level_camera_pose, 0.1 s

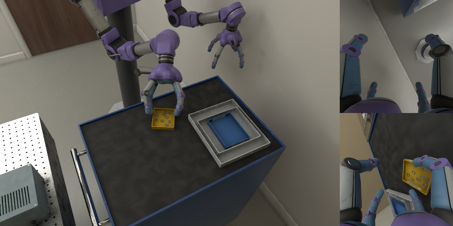R -14 720 621, -4 64 -77, 73 54 41, 126, tips 0 -73 179, 73 0 179, 0 73 179, -72 0 179. L 331 865 1159, 0 100 0, -68 0 -73, 195, tips 0 110 179, 110 0 179, 0 -110 179, -110 0 179. Camera 1756, 1 76 65, 100 -2 0
R497680405496564423573554541126t500500500i500500500m500500500r500500500 L583716540500600500432500427195t500500500i500500500m500500500r500500500

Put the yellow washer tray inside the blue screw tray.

R497683405496564423573554541125
